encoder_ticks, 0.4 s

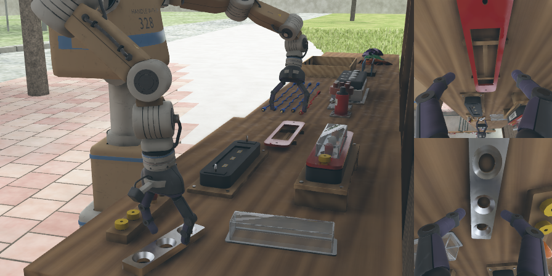R joints 84 74 -125 81 -45 11 -59, 296 -544 36, 5 13 -99, -93 38 0, 60, tips 0 -39 146, 0 38 146. L joints 85 28 -131 37 -50 54 -74, 480 349 98, -6 -40 -92, 99 -15 0, 98, tips 0 58 146, 0 -57 147. Torso joints 640. Base. Camera 545 -1360 476, -20 94 -28, 98 21 0
3004,2895,630,2971,1534,2173,1381,60,0,-39,146,0,38,146,3020,2361,556,2464,1485,2658,1209,98,0,58,146,0,-57,147,640,0,0,2048

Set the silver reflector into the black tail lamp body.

2960,2882,627,2937,1579,2183,1385,60,0,-38,146,0,38,147,3020,2361,556,2464,1485,2657,1209,98,0,57,147,0,-57,147,640,0,0,2048
